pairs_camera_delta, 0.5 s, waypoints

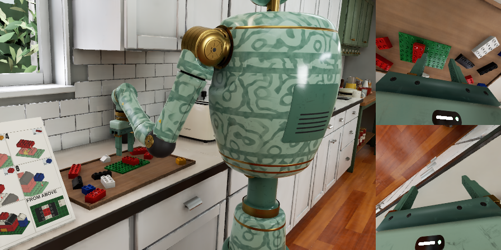R 352 34 1666, -4 97 22, -86 8 -50, 110. L -237 96 1253, -4 97 23, -51 18 -84, 53. Base. Camera 1374, 4 -97 -22

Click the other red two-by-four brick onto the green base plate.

R: position x=+0 y=+0 z=+0 | L: position x=-24 y=+34 z=-136 rotation rx=-0.1 ry=-5.5 rz=-1.7 grip=+15 | base forward=+0 left=+0 turn_left=+0.0
